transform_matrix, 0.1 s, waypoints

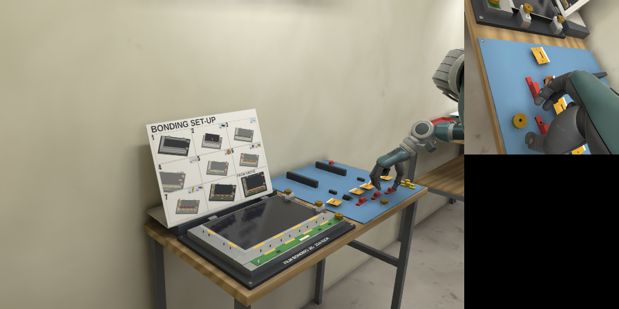R 89 -408 66, 1 0 -100, 99 -10 1, 39, tips 15 20 125, 24 74 125, 6 74 126, -10 40 66, -22 40 59. Base. Camera 693 796 565, -5 -95 -30, -100 5 1
matrix: 0.103 0.995 0.013 0.089 0.995 -0.103 0.000 -0.408 0.001 0.013 -1.000 0.066; gripper: 0.039; thumb: 0.015 0.020 0.125; index: 0.024 0.074 0.125; middle: 0.006 0.074 0.126; ring: -0.010 0.040 0.066; little: -0.022 0.040 0.059
base: 0.000 0.000 0.000

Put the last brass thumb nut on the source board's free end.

matrix: 0.103 0.995 0.010 0.090 0.995 -0.103 0.001 -0.408 0.002 0.010 -1.000 0.065; thumb: 0.015 0.019 0.125; little: -0.021 0.040 0.059
base: 0.000 0.000 -0.001
